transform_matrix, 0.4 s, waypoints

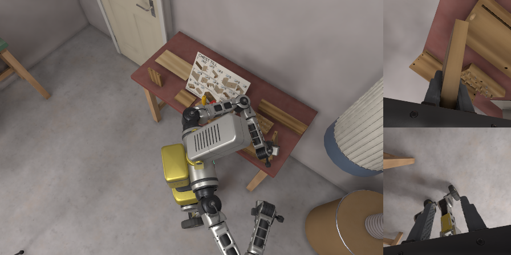R 300 -282 200, 0 0 -100, -33 -94 0, 45. L 516 82 168, 59 37 -72, -77 53 -36, 18. Base. Camera -37 -377 1580, 6 43 -90, 98 -18 -2
right matrix: 0.942 -0.335 -0.002 0.300 -0.335 -0.942 -0.002 -0.282 -0.001 0.002 -1.000 0.200; gripper: 0.045
left matrix: -0.245 -0.768 0.592 0.516 -0.765 0.528 0.368 0.082 -0.596 -0.363 -0.717 0.168; gripper: 0.018
base: 0.000 0.000 0.000

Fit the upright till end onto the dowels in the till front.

right matrix: 0.943 -0.333 -0.005 0.300 -0.333 -0.943 -0.001 -0.281 -0.005 0.002 -1.000 0.200
left matrix: -0.394 -0.702 0.593 0.525 -0.444 0.710 0.546 0.055 -0.805 -0.049 -0.591 0.147; gripper: 0.000
